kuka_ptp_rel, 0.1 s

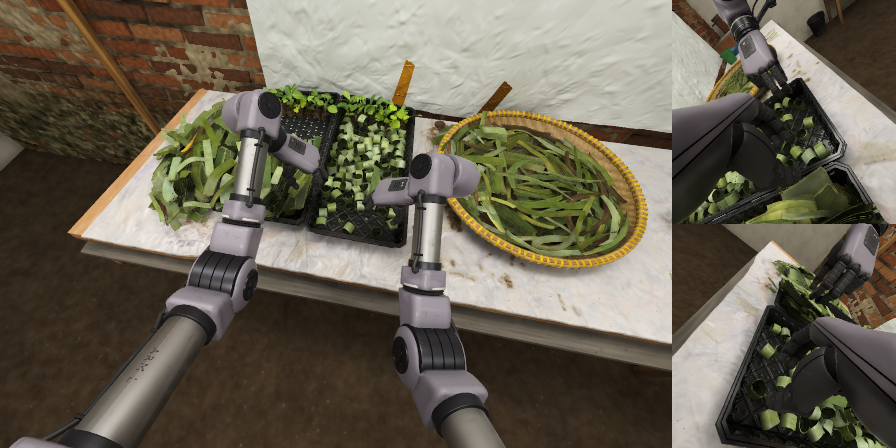R joints 44 -17 73 23 -102 -61, 604 -32 109, 1 0 -100, 18 98 0, 42, tips 15 18 125, 23 76 125, 5 76 125, -11 40 66, -27 38 59. L joints 54 1 66 41 -111 -68, 631 173 153, 0 -1 -100, -8 100 -1, 35, tips 15 -21 124, 23 -72 125, 5 -71 125, -11 -40 66, -27 -38 60. Torso joints 335. Base. Head 11 60. Camera 225 13 711, 49 10 -87, 20 -98 0

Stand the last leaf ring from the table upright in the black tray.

R: PTP_REL {A1 0.38, A2 1.34, A3 1.91, A4 1.56, A5 -2.16, A6 0.81}
L: PTP_REL {A1 -0.04, A2 0.00, A3 0.07, A4 0.01, A5 -0.03, A6 0.02}
L: GRIP(34.9)
